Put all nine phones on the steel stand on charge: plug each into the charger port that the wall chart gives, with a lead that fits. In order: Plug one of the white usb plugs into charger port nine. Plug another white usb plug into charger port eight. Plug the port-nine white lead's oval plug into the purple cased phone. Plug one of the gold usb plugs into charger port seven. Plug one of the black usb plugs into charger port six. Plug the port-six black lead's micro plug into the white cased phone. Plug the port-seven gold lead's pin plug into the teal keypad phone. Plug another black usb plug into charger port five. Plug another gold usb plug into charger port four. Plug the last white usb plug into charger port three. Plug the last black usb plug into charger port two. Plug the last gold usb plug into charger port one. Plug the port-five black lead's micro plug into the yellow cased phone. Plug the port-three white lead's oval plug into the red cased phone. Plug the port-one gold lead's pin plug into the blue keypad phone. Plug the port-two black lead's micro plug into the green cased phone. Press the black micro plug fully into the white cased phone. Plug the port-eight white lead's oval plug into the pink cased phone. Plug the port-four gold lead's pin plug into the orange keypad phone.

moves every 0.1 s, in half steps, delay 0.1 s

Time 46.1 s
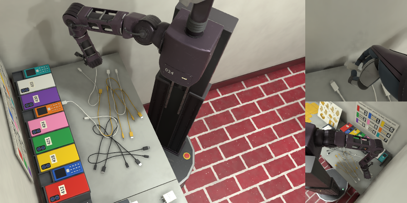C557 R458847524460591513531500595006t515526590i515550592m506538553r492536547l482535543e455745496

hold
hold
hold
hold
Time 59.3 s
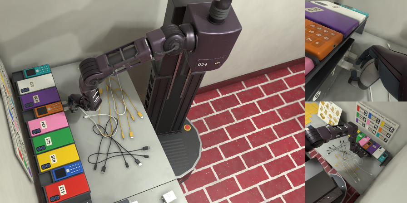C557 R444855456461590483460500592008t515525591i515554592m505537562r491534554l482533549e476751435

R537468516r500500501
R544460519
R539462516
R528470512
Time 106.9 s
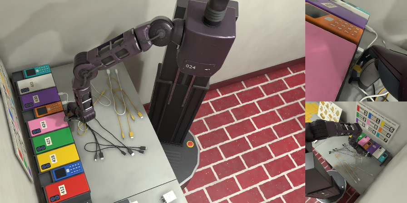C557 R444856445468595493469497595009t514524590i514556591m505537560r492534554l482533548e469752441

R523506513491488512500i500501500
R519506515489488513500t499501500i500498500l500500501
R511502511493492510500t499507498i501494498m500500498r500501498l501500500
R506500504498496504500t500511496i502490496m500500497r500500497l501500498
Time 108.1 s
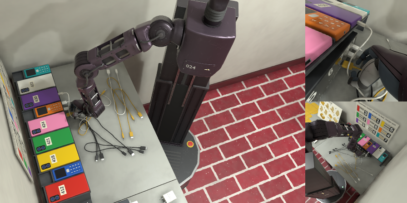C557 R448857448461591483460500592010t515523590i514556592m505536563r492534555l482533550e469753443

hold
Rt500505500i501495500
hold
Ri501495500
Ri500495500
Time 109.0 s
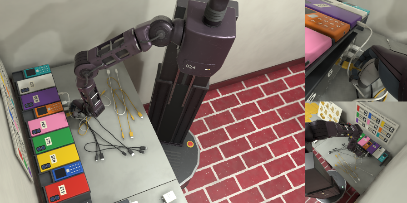C557 R448857449461591483460500592001t515528590i515547592m505536563r492534555l482533550e469753443

Rt500501500i500499499
Rt500506499i500497498m500500498r500500498l500500499
Rt501510497i501496497m500500497l501500498
Rt501509496i501494496r500500497
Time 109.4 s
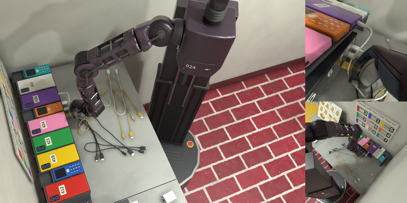C557 R448857449461591483460500592000t515528590i516544591m505536562r492534555l482533550e469753443

R502498498t501508496i501493496m500500497l501500498
R500498494m500500497r500500498l500500498
R496498492r500500498l500500498
R491496485i498494497m500500497r500500498l500500498
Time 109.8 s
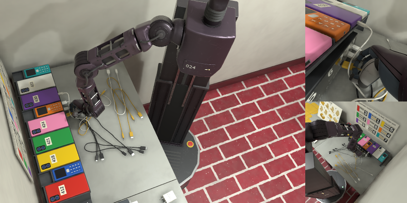C557 R448857449462591483460500592000t515531589i519543590m506537558r492534552l483533547e469753443

R487496481r500500498
R487498479t500507497m500500497r500500498l500500498
R487500483
R485498487
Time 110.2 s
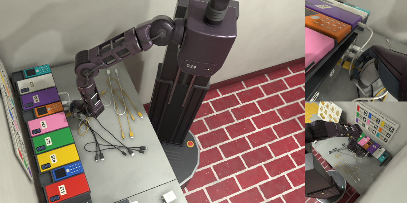C557 R447856447462591483461500592000t514531589i516544590m506537555r492533550l482533545e469753443

R481498487m500501499r499501499l500501499
hold
hold
hold
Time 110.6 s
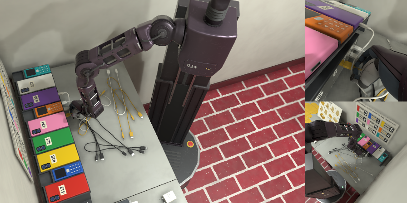C557 R447856447462591483460500592000t514531589i516544590m506537553r492534549l482534544e469753443

Rm500500499r500501499l500501499
hold
hold
R494498494i501494497m500500501
R502498498t501502499i500500499m500499504r500499502l501499503
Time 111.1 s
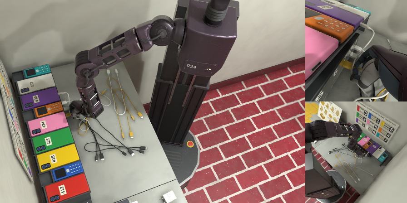C557 R447856447462591483460500592000t514531589i516544590m506537553r492535548l482535543e469753443

R504498498t501497501i499507501m500499507r500499505l501497504
R504498498502500500500t501495501i499509501m500499508l500499504
Rt501494501i499508501l500499502
R504498500t500495501i499506501m500500504r500500502l500500501
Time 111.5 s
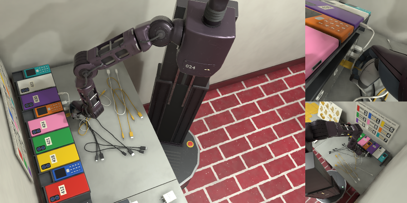C557 R447856446461591483460500592001t514530590i515549591m506536559r492534552l482533547e469753443

R506496502i500501500l500500501
R512492503t500498501r500500502l500500501
R518486507t500500501l500500501
R526480509t500501500r500500502l500500501
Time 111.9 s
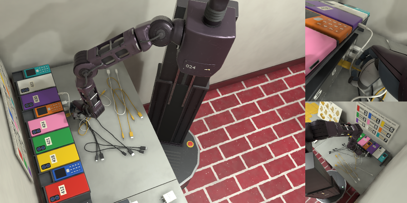C557 R448855447461591483460500592007t515525591i515554592m506536563r492534553l482533548e469752443

R537470516l500500501
R545462518
R537462518l501500501
R527470513
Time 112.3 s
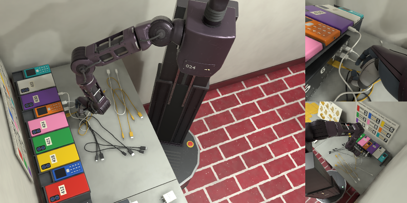C557 R455849450461591483460500592006t515526591i515553592m506536563r492534555l482533549e466748445

R514484507
hold
hold
hold
R502498500 B503504500
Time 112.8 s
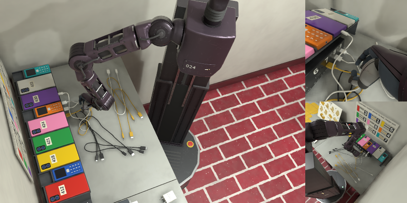C557 R458846452461591483460500592006t515526591i515553592m506536563r492534555l482533550e465746446

B507512500
B512521500
B517529501
B522537501
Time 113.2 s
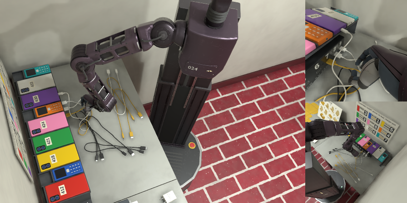C557 R462846449461591483460500592006t515526591i515553592m506536563r492534555l482533550e469746443

B526543501
B529548501
B531553501
B533556501
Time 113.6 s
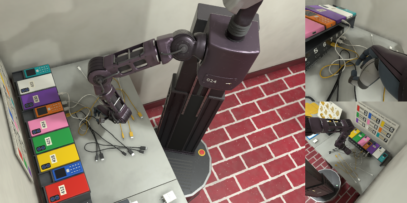C557 R479845435461591483460500592006t515526591i515553592m506536563r492534555l482533550e486746430

B534557501
B534558501
B534558501
B533555501
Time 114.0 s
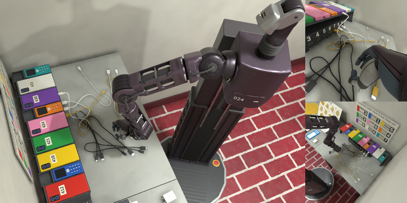C557 R502845417461591483460500592006t515526591i515553592m506536563r492534555l482533550e509746412

B531552501
R500500500 B528548501
B525543501
B521536501
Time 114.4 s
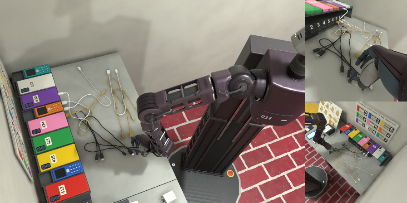C557 R524845400461591483459500591006t515526591i515553592m506536563r492534555l482533550e531746395

B516528501
B512520500
B507511500
hold
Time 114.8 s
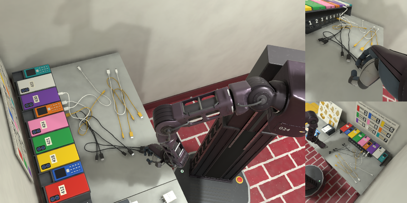C557 R536845391461591483459500591006t515526591i515553592m506536563r492534555l482533550e543746386

hold
hold
hold
hold
